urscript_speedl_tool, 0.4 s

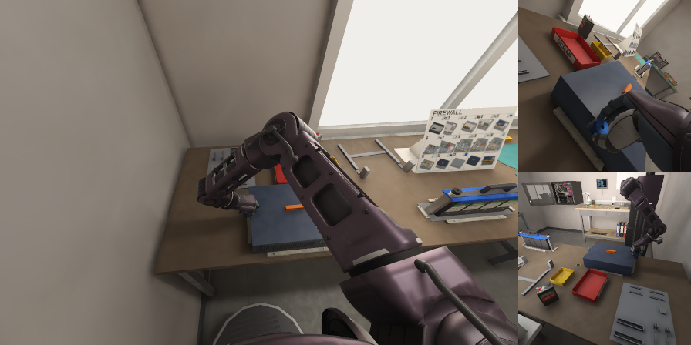R -45 569 327, 0 100 0, 95 0 31, 18, tips 13 24 104, 20 55 105, 5 54 105, -9 35 47, -18 35 43. Base. Head -12 48. Camera 671, 0 74 67, 100 0 0

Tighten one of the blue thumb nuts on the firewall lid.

speedl(in_tool([0.001, 0.001, 0.000, 0.00, 0.00, -0.99]), a=5)
rq_move(170)
set_thumb([-0.007, -0.040, 0.008])
set_index([0.003, 0.024, 0.005])
set_middle([0.000, 0.022, 0.005])
set_ring([0.003, -0.001, 0.001])
set_little([0.000, 0.000, 0.000])
set_base([0.000, 0.000, 0.000])
set_head([0.00, 0.00])
